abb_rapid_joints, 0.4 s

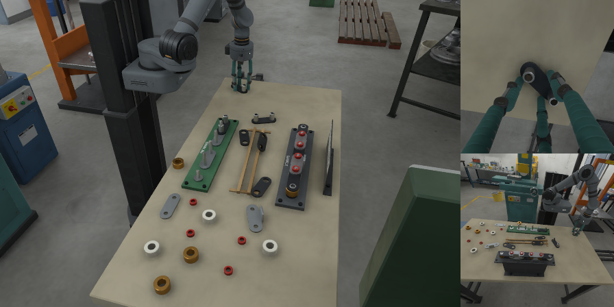R joints 34 -100 40 111 -8 33 -87, 333 238 865, 0 0 -100, -58 -81 0, 53. Torso joints 775. Base. Camera 652 -1127 1581, -21 76 -62, 97 26 -1
MoveAbsJ [33.6,-99.9,40.3,111.1,-8.0,33.1,-86.9], vmax, fine, tool0;
g_MoveTo 52.8;
Set_torso [774.5];
Set_base [0.0,0.0,0.0];

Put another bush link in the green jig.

MoveAbsJ [33.6,-99.7,38.9,111.6,-8.3,34.2,-87.3], vmax, fine, tool0;
g_MoveTo 44.2;
